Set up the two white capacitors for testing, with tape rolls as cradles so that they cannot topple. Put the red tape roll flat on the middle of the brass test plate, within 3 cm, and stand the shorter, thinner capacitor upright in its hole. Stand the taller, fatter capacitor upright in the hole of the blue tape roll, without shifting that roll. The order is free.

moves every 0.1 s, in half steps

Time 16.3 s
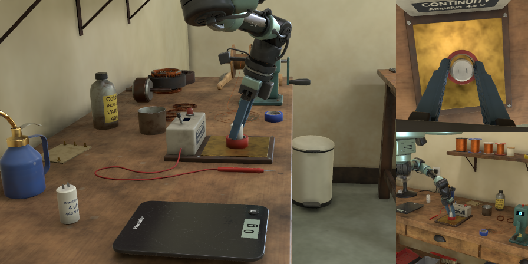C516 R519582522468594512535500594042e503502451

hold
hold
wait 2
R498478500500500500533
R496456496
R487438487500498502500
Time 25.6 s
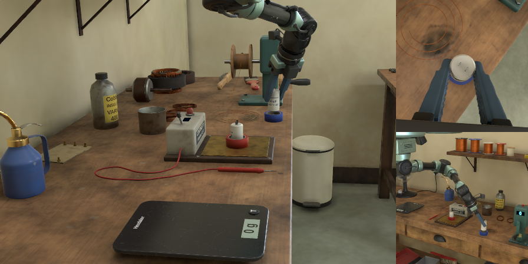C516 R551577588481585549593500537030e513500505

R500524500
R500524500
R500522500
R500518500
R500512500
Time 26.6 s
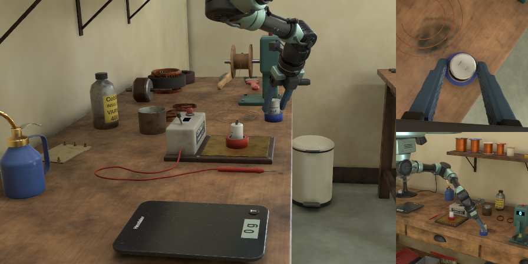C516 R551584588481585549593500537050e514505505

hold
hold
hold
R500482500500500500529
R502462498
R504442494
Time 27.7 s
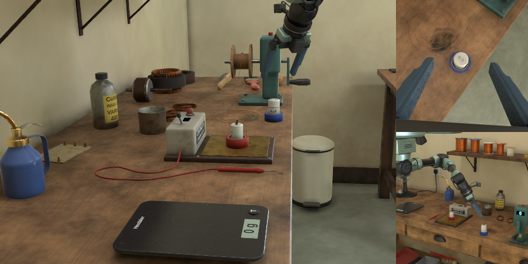C516 R553557581481585550593500537079e510491501

R509454479
R505470488
R502484494
hold
hold
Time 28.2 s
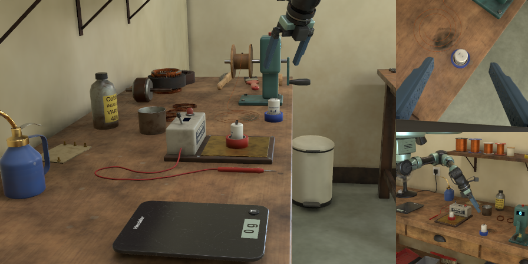C516 R554551578481585549593500537079e510485499

hold
hold
hold
hold
hold
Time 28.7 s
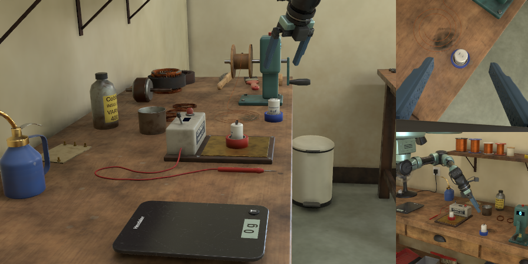C516 R554551579481585549593500537079e510485499

done
